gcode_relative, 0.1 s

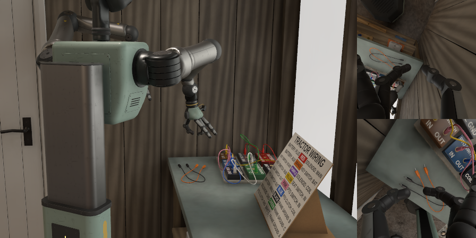R 655 -117 163, 13 -9 -99, -25 -97 5, 22, tips 0 -20 129, 23 102 129, 0 19 131, -23 102 129. L 521 135 348, 9 -2 -100, 62 78 4, 21, tips 0 20 145, 23 -103 129, 0 -19 147, -23 -103 129. Base. Camera -1100 -834 606, 89 41 -19, 42 -91 1

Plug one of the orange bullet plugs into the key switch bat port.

T1 G91 G1 X1.4 Y0.7 Z-16.9 A-1.5 B2.3 C5.7 S22.5
T2 G91 G1 X0.0 Y0.0 Z0.0 A0.0 B0.0 C0.0 S20.6
